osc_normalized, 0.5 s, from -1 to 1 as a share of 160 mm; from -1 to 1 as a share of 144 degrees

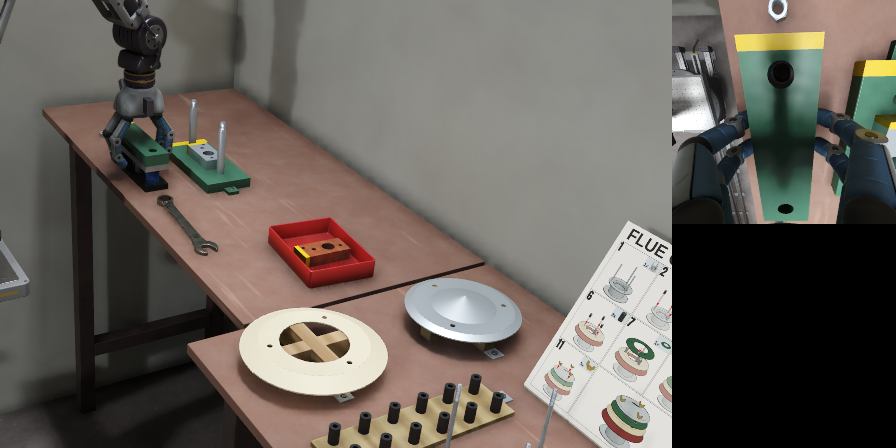R 707 156 900, 0 0 -100, 100 0 0, 65, tips 18 -40 146, 18 41 146, -18 41 146, -18 -40 146. Camera 25 -1435 1650, 54 71 -45, 83 -55 10

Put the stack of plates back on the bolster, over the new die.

[-0.001, 0.000, -0.144, 0.000, 0.000, 0.000, 0.24, 0.000, 0.050, 0.000, 0.000, -0.047, 0.000, 0.000, -0.051, 0.000, 0.000, 0.050, 0.000]
